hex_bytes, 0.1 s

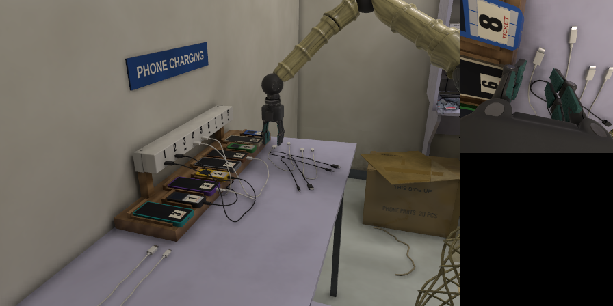R 155 508 1440, 1 100 -1, 91 -1 -40, 48. Base. Camera 1356, -2 36 93, 100 5 0

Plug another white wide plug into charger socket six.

80D80080E800800800CA3800800800
